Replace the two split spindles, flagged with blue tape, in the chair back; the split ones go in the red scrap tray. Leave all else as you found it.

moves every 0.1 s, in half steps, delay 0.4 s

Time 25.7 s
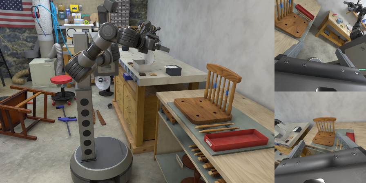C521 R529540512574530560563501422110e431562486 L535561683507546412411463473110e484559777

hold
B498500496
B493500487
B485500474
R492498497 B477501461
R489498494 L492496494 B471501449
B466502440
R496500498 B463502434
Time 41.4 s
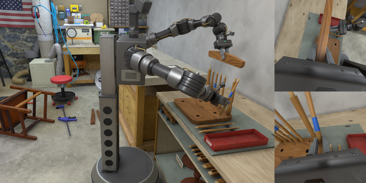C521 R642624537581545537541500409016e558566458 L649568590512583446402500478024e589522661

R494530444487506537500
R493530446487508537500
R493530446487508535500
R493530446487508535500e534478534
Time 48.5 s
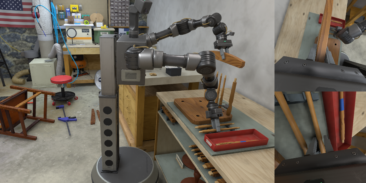C521 R621660513512583446519445419025e591558517 L649568590512583446402500478024e589522661

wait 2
R498488501
R498474501
R500452500
R500438500502500499500
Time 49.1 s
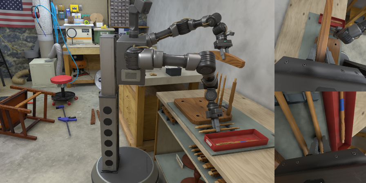C521 R622660513512583446519445419016e591558517 L649568590512583446402500478024e589522661

R501436504503498495500
R503444510508494491500
R509458516514488485500
R510470521519484479500
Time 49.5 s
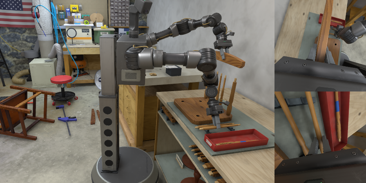C521 R622653513512583446519445419016e591554516 L649568590512583446402500478024e589522661

R511476525522482476500
R511476528523482475500
R512476529523482475500e478494437
R512478529523480475500e475506431
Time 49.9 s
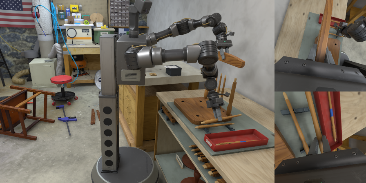C521 R623643515522586454519449416016e588543510 L649568590512583446402500478024e589522661

R512476526523480475500e473508431
R511476525523480475500
R511474528523480475500
R509476529523482475500
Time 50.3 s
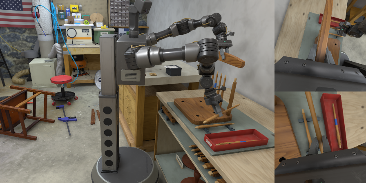C521 R625638521543586472522460411016e584539498 L649568590512583446402500478024e589522661

R509474529523482475500
R509474529523480475500
R508472528523480475500
R508472528523480475500
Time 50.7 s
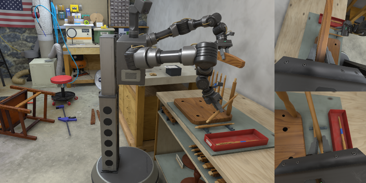C521 R628633527561579494529470409016e578541483 L649568590512583446402500478024e589522661

R508472528523480475500
R509472529522480473500
R510474536523482472500
R514480544525486471500e481570487
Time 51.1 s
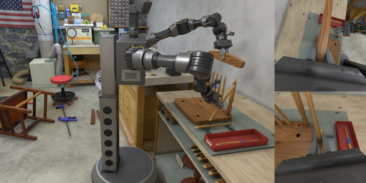C521 R630627533574566515537479409016e568548468 L649568590512583446402500478024e589522661

R523488557525492471500
R529496567525496471500
R531502573526498469500
R531504576526498469500
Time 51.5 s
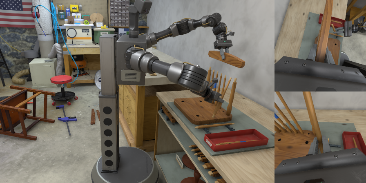C521 R632622540581547534545486412016e559561458 L649568590512583446402500478024e588522661

R531506573525500471500e534592576
R533506569523500475500
R542510561516500481500
R550514552509500489500
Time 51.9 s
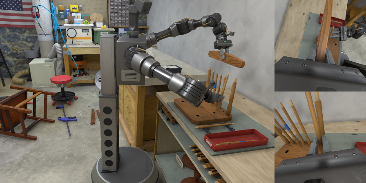C521 R638621554588522542545493411016e562578464 L649568590512583446402500478024e588522661

R550516539505500493500
R543516529
R528510518
R515506508
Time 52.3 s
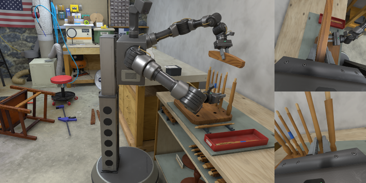C521 R647622567590502544544498410016e568594479 L649568590512583446402500478024e588522661

R507502505
hold
R498498501
hold
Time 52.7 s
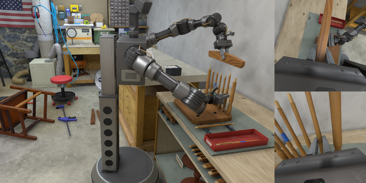C521 R655625572590500544544499410016e572598488 L649568590512583446402500478024e588522661

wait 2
R499500498
R497504500
R497508500
R498508501
R500510500
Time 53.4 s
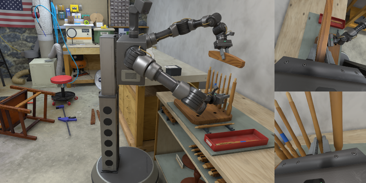C521 R656625572590500544544499410016e573598489 L649568590512583446402500478024e588522661

R500512500
R499512498
R497510500500500503500
R498510501
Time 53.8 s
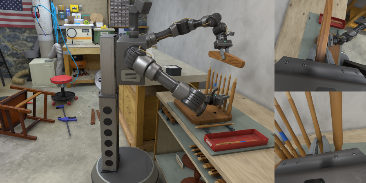C521 R655627572590500544544499410016e572599489 L649568590512583446402500478024e588522661

R500510500500500500500
R500512500
R498510501
R497510500
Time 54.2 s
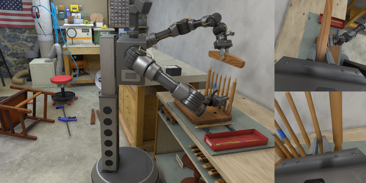C521 R655629572590501544544499410016e572600490 L649568590512583446402500478024e588522661

R497508500
hold
R500500500
hold
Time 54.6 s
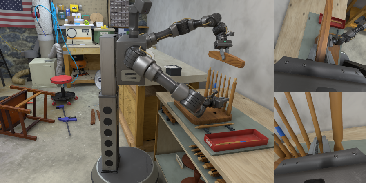C521 R655632572590501544544499410016e571602491 L649568590512583446402500478024e588522661

hold
hold
hold
hold
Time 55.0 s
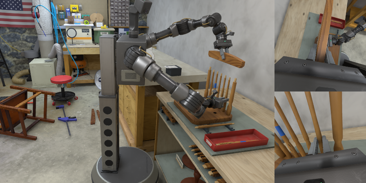C521 R655632572590500544544499410016e571602491 L649568590512583446402500478024e588522661

R498500501500500500515
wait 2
R500498500
R495498497
R486498493
R471498485
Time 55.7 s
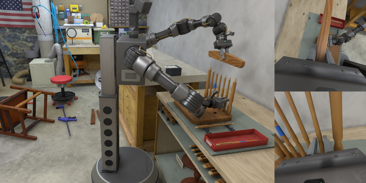C521 R655632572590500544544499410028e571602491 L649568590512583446402500478024e588522661

R454498477
R444500477
R443500491500498500500
R449498517500496500500
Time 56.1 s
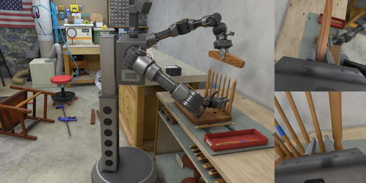C521 R654632572590500544544499410031e571602490 L649568590512583446402500478024e588522661

R464498547500496500500e504516523
R475500575502494499500e518518548
R482500592502494499500
R484500595500494500500
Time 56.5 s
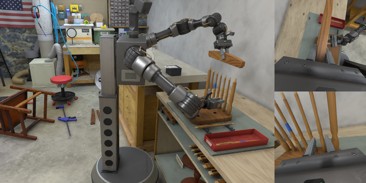C521 R643632568590501544544499410031e566604483 L649568590512583446402500478024e588522661

R485500590500494500500
R487500574500494500500
R492498552
R495500531
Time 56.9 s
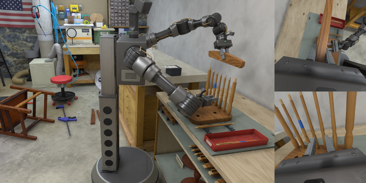C521 R637632582588500548548500412031e568608492 L649568590512583446402500478024e588522661

R496500514
hold
hold
hold
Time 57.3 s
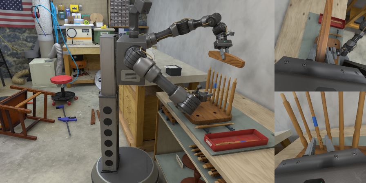C521 R635632597586500551551500414031e571612503 L649568590512583446402500478024e588522661

R510500505
R520500511e512490514
R534498521e515488524
R543498526e515490529
R543500526e515490532
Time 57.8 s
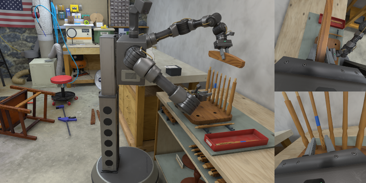C521 R635632599586500551551500414031e571612505 L649568590512583446402500478024e588522661

R538500523
R524500516
R513498510
hold
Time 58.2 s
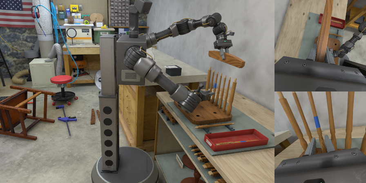C521 R641632603586500551551500414031e573610509 L649568590512583446402500478024e588522661

R501498502
hold
R500498500502500499470
hold
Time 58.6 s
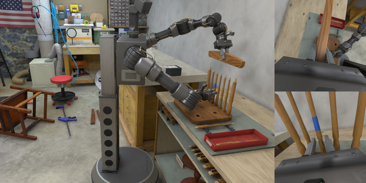C521 R647632607586500551551500414031e575609514 L649568590512583446402500478024e589522661

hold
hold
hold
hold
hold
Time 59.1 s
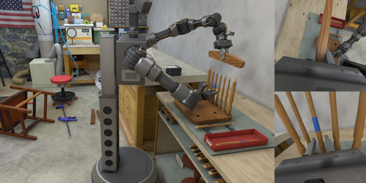C521 R648632607586500551551500414028e575609514 L649568590512583446402500478024e589522661

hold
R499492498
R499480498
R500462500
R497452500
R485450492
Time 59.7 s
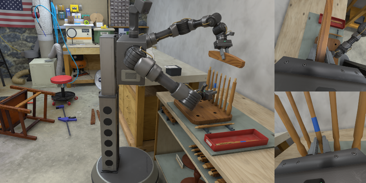C521 R648632607586500551551500414016e575609514 L649568590512583446402500478024e589522661

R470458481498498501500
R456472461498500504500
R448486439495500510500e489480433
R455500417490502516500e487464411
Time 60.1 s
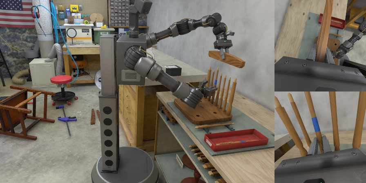C521 R647624607586500551551500414017e577606512 L649568590512583446402500478024e589522661

R469506403486502523500e484444398
R480512394485502529500e480424391
R484514390482502531500
R483514388481502533500
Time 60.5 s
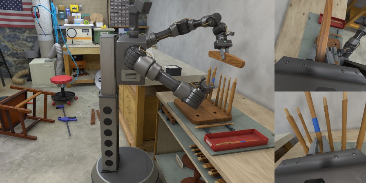C521 R638619597586506551551500414015e576602501 L649568590512583446402500478024e589522661

R483512385482502534500
R482514384480504535500e467388428
R482516384480504535500e467394444
R489518389480506535500
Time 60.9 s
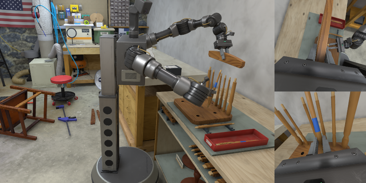C521 R633622574583529547549500413015e572588479 L649568590512583446402500478024e588522661

R494522397482506537500
R500526411484508537500
R505530420484510537500
R508532427484512537500
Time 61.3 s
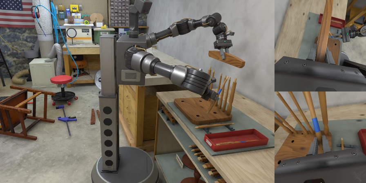C521 R630624551574553540548500412015e564566463 L649568590512583446402500478024e588522661

R510532428486512536500
R508532430486512536500e518470521
R507532431486510536500
R507530431486510536500
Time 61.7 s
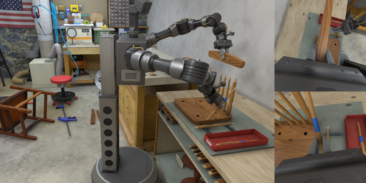C521 R630630533559575530543502410015e561555460 L649568590512583446402500478024e588522661

R507528431486510536500
R504528431485510534500
R505528432486510533500
R505528435486510533500
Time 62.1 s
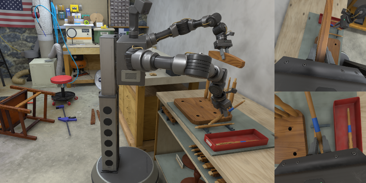C521 R632637518539590518535503406015e565550464 L649568590512583446402500478024e588522661

R504522441488510532500
R503516455490508525500
R501510470492504515500
R500504484495502507500
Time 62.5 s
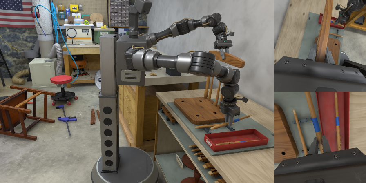C521 R633643503516599507527502404015e571549471 L649568590512583446402500478024e588522661

hold
hold
hold
R500512503
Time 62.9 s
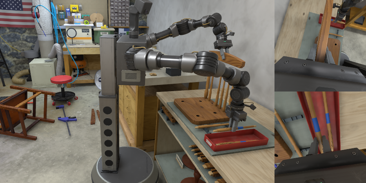C521 R633647495500600500522500403015e578551481 L650568590512583446402500478024e588522661

R500526503
R500542500
R500552497
R499552498
